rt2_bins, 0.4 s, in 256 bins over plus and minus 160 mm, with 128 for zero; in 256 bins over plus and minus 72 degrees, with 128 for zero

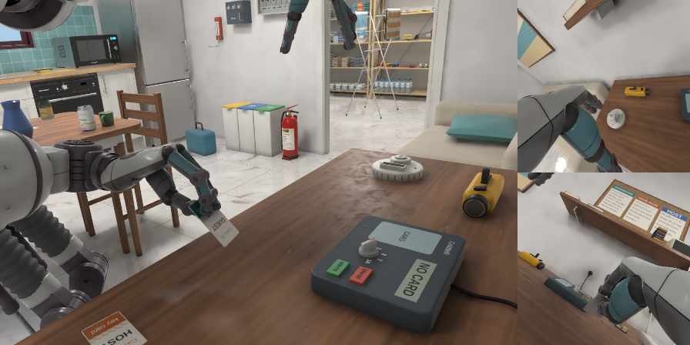R 473 -393 884, 64 -41 -65, 55 -34 76, 0, tips 22 48 152, 33 66 154, 9 68 154. L 740 -103 1113, 0 0 -100, -100 0 0, 119, tips 22 14 152, 30 -130 154, 6 -130 154. Camera 508 -975 1147, 9 94 -34, 99 -12 -6

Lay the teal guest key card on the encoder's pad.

0 209 118 144 130 131 120 255 128 128 128 128 128 128 128 128 128 128 128 128 128 128 128 0 128 128 128 128 128 128 128 128 128
